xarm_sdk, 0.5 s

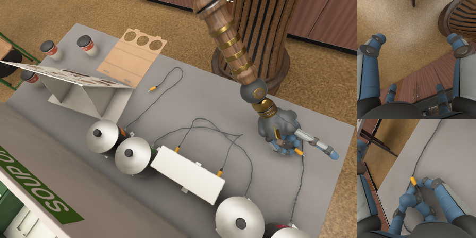R 798 244 16, 28 68 -68, -27 -63 -73, 95, tips 0 -141 158, 16 -1 179, 0 -26 113, -17 -1 180. L 337 681 422, 0 0 -100, 0 -100 0, 195, tips 0 110 179, 110 0 179, 0 -110 179, -110 0 179. Base. Camera 1053 27 762, -29 -28 -91, -34 92 -18
right.set_servo_cartesian([798.2, 243.8, 16.3, -132.8, 0.1, -22.9])
right.set_gripper_position(415)
right.move_thumb(0.0, -140.9, 158.2)
right.move_index(16.3, -0.7, 179.3)
right.move_middle(0.0, -25.9, 113.3)
right.move_ring(-16.6, -1.0, 179.7)
left.set_servo_cartesian([336.8, 680.6, 422.1, 179.9, 0.1, 0.0])
left.set_gripper_position(850)
left.move_thumb(0.0, 109.8, 178.8)
left.move_index(109.8, 0.0, 178.8)
left.move_middle(0.0, -109.9, 178.8)
left.move_ring(-109.8, 0.0, 178.8)
base.move(0.0, 0.0, 0.0)

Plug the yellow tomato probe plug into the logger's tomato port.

right.set_servo_cartesian([798.0, 244.4, 13.9, -133.0, 0.1, -23.0])
right.set_gripper_position(416)
right.move_thumb(0.0, -141.0, 158.1)
right.move_index(4.7, 1.6, 173.4)
right.move_middle(0.0, -25.7, 113.3)
right.move_ring(-5.1, 1.5, 173.7)
left.set_servo_cartesian([337.4, 681.0, 421.8, 179.9, 0.1, 0.0])
base.move(0.1, 0.0, 0.0)
